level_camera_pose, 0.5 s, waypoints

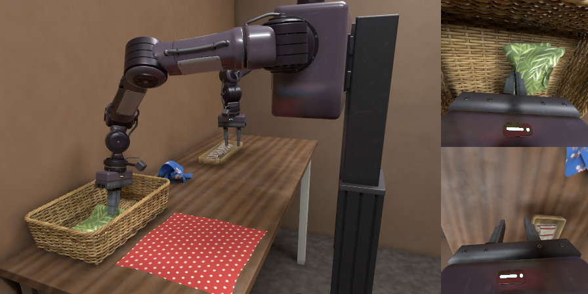R 41 371 1299, 0 100 0, -97 0 23, 40. L -335 446 860, -10 96 -24, -38 -27 -89, 3. Base. Camera 489, -1 29 96, 100 3 0
R510593575500600500403500523040 L416612465490596476462473411003 B500500500

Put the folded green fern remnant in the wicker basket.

L417613466489596475462473411003
